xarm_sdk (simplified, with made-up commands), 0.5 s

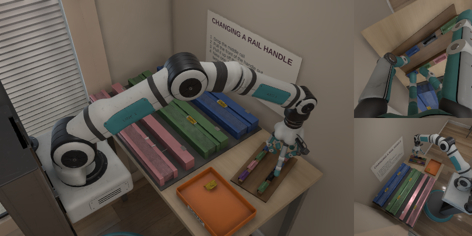R 699 -243 49, -1 5 -100, -23 97 5, 32, tips 0 -25 147, 111 -36 131, 14 19 146, -14 19 147, -53 -17 155. Base. Camera -37 -654 942, 41 60 -68, 81 -58 -3
arm.set_servo_cartesian([698.7, -243.4, 49.4, 176.9, -0.1, -166.5])
arm.set_gripper_position(172)
arm.move_thumb(0.0, -24.5, 146.7)
arm.move_index(111.3, -36.1, 130.7)
arm.move_middle(13.9, 19.3, 146.4)
arm.move_ring(-13.9, 19.3, 146.7)
arm.move_little(-52.6, -17.2, 154.9)
base.move(0.0, 0.0, 0.0)

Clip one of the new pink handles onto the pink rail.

arm.set_servo_cartesian([744.2, -243.6, 46.5, 176.9, -0.1, -166.5])
arm.set_gripper_position(173)
arm.move_thumb(0.0, -24.6, 146.7)
arm.move_index(112.6, -36.8, 129.2)
arm.move_middle(13.9, 19.5, 146.3)
arm.move_ring(-13.3, 18.6, 146.8)
arm.move_little(-13.1, -3.8, 146.1)
base.move(-0.2, 0.1, 0.0)
